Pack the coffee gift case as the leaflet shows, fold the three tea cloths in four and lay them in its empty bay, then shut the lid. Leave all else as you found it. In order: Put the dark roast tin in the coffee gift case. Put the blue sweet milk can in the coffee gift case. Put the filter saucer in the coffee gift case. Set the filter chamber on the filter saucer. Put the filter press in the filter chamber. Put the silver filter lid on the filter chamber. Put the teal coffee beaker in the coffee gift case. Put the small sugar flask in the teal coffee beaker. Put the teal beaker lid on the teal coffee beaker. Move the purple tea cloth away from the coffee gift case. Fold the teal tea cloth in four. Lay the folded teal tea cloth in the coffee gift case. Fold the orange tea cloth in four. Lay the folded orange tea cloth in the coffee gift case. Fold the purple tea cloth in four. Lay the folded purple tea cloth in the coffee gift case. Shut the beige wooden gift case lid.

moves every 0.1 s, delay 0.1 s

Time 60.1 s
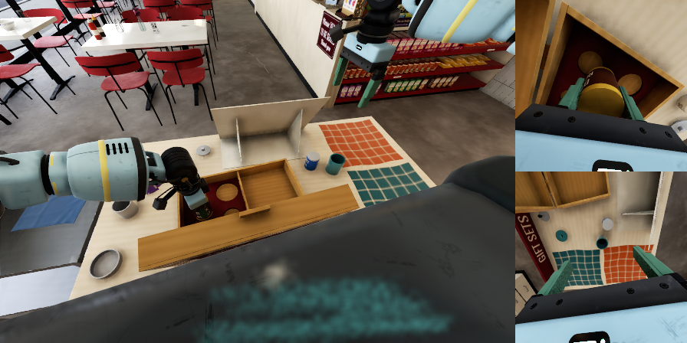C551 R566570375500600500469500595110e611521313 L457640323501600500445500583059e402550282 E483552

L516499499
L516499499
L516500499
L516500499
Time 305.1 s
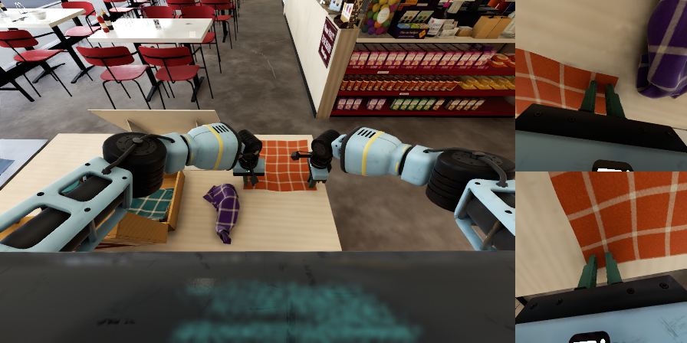C551 R556656357500600500499500600017e599569302 L495655357500600500400500499017e445566309 E500552

R501502480e513496495 L500502481
R501502478 L500502478
R501502475499501500500 L500502475
R501502473 L501502473e488491503
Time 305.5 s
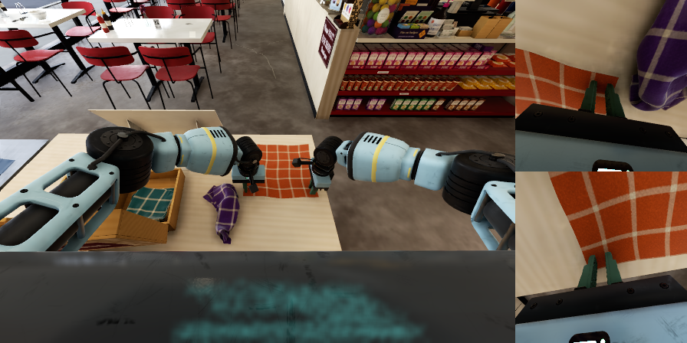C551 R556656349500600500500500600017e605568299 L495655348500600500400500500017e439563310 E500552

R501502472 L500502472
R501502472 L500502472
R502502472 L500502472
R502502472 L500502472
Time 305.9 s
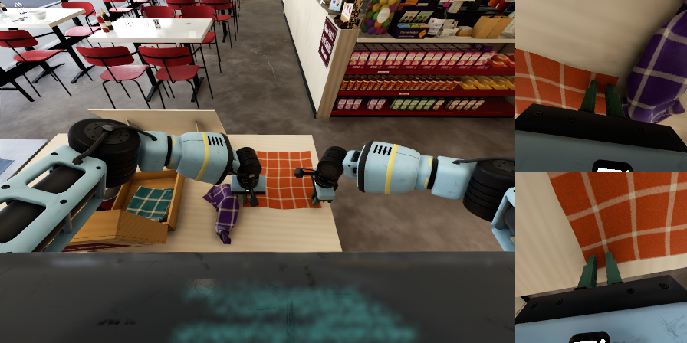C551 R556655337500600500500500600017e612567295 L495655336500600500400500499017e434560311 E500552

R501502471 L500502472
R501502471e510498492 L500502472
R501502472 L501502472
R501502472 L501502472
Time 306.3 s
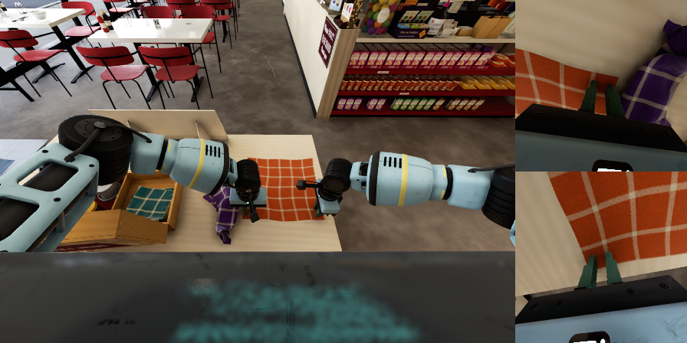C551 R557656325499600500500500600017e617567291 L495655325500600500400500499017e432559311 E500552

R501503471 L500502472
R502503472 L500502473
R501503473499500499500 L500502474
R501503476 L500503476
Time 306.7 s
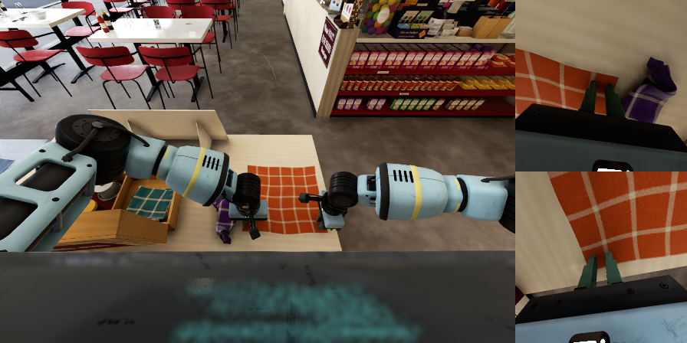C551 R557656314500600500500500600017e621568287 L496655313500600500400500499017e431559311 E500552

R501503478 L500503479e501500501
R501503480 L499503481
R502503484 L499503484
R501503487 L499503487
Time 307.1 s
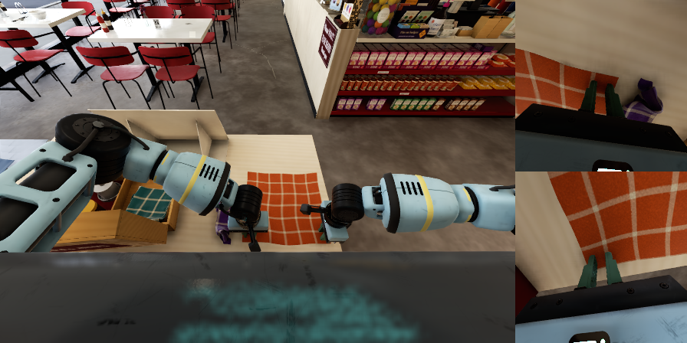C551 R557655306500600500500500600017e624568284 L496655305500600500400500499017e431558311 E500552

R501503489 L500503490
R501503492 L500503492
R501503495
hold
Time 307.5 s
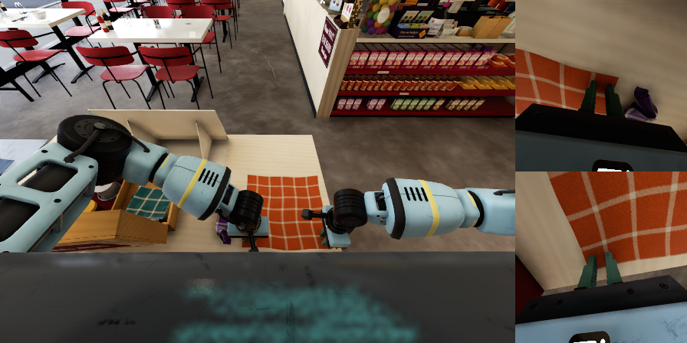C551 R557655303500600500500500600017e624569283 L496655303500600500400500499017e431559311 E500552

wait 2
R501500498 L499500499500501500500
R501496498e501495501 L499496499
R500491500 L500491500500501500500
R500486502 L500487501500502500500
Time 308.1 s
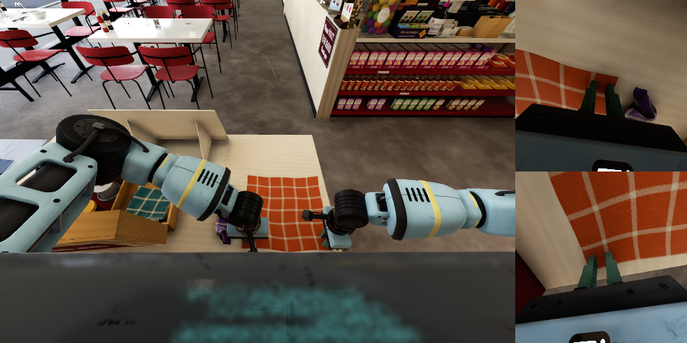C551 R557654303500600500500500600017e625567283 L496654302500600500400500501017e431557311 E500552

R500485503 L500486503499503500500
R500484507 L500485507499505500500
R500487513 L500487513500510500500
R501490518500500500503 L500490518500515500503
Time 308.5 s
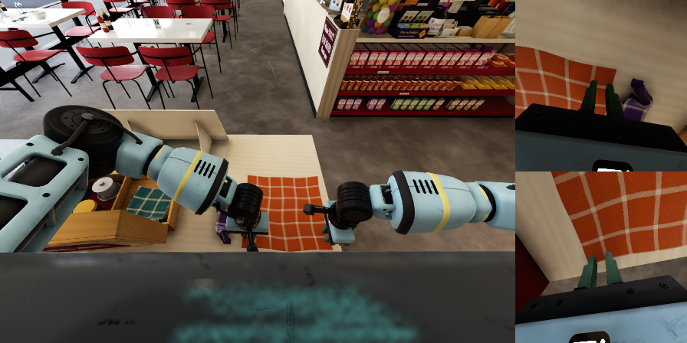C551 R557647305500600500500500600017e626564284 L496647305500600500400500507017e430553311 E500552

R501491522 L500492522500517500500e501488501
R501492523 L500492523500517500500
R501493523 L501492524500517500500
R501493524500500500503 L501492524500517500500
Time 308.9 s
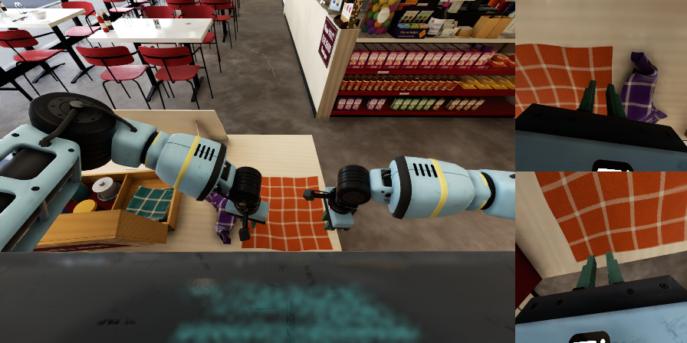C551 R558644315500600500500500600020e624561287 L496643314500600500405500532020e430548312 E500552

R501492524 L500492525500518500500
R501492524e494493508 L500492525500518500504
R501492524e493493508 L500493524500518501500
R501492524500500500503e493495507 L500493524500518501500
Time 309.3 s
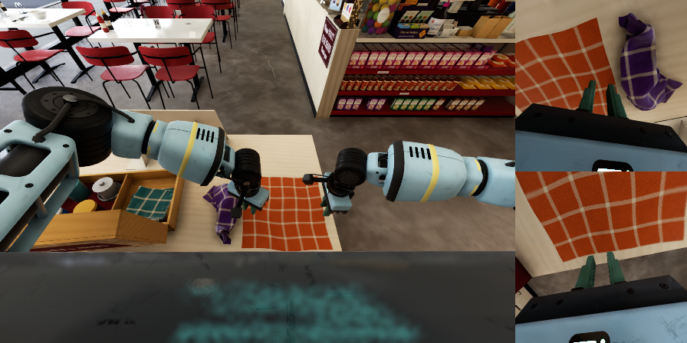C551 R558640326500600500500500600023e621559290 L496640325500600500417500556024e431547312 E500552

R501495524e493497507 L500495524500517500500
R501498523e492499508 L500498524500517500500
R501501523e491501508 L500501525500518500500
R501502524e489501508 L499502526500518500500
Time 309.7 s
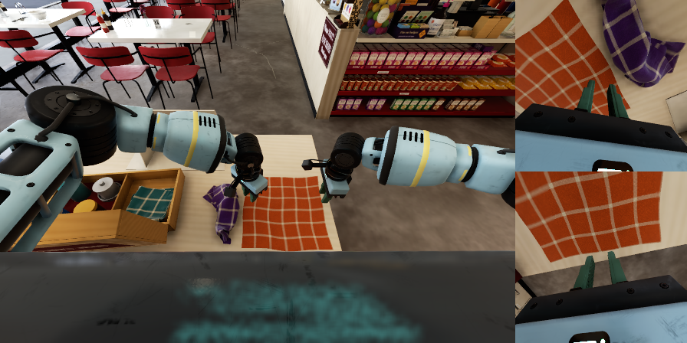C551 R559638336500600499500501600026e617558294 L496638336500600499435500576024e433548312 E500552

R501504525 L499504525500518500500
R501505525 L499505525500518500500
R501505524 L499505525500517500500
R501504524 L500503525501517500500
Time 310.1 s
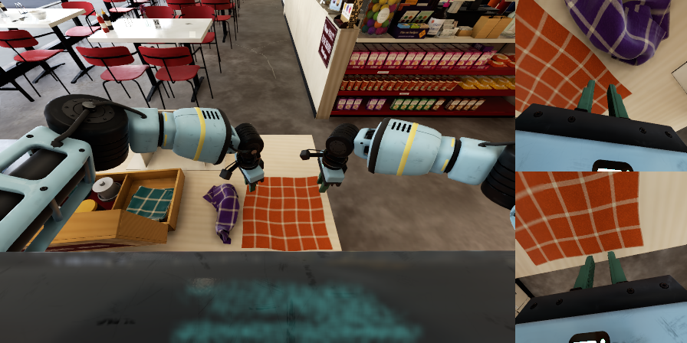C551 R559640347500600499500501600026e611560298 L496640347500600499458501591024e437552312 E500552

R501504523 L500503524501517501500
R501504522501500501500 L500504524500517501500
R501503521 L500504521500515500500
R501503518 L499503518500513500500
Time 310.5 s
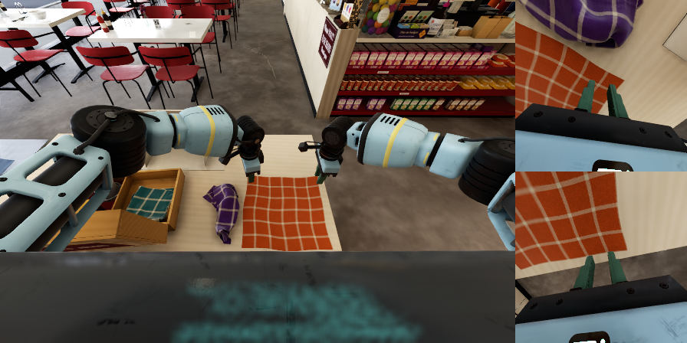C551 R560642357500600500500500600026e605562301 L496641358500600499482501598024e444557311 E500552

R500502514 L499503515500511500500
R501502511 L500502513501509500500
R501502509 L500501509501506500500
R500502507 L500501506500504500500
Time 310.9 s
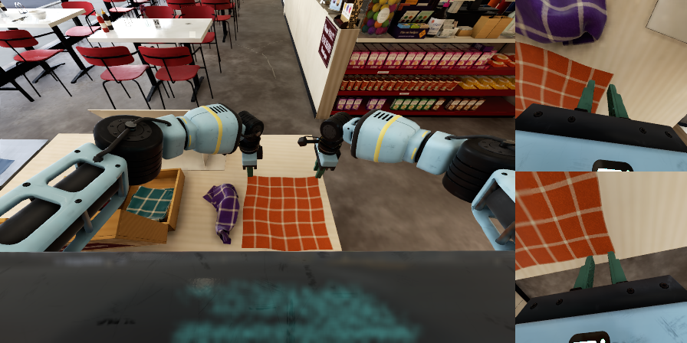C551 R560642363500600500500500600026e601563303 L496642364500600500497500600024e448559311 E500552

L500501504
L500500501500501500500
hold
hold
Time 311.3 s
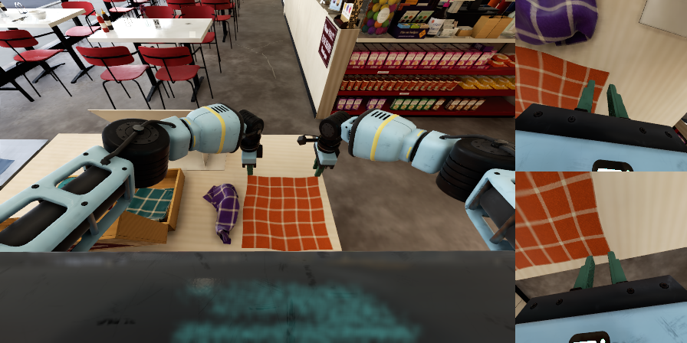C551 R560643364500600500500500600026e600563303 L496643365500600499500501600024e450560310 E500552

hold
R501501501 L500502501
R502503501 L500504502
R502506501 L500506502
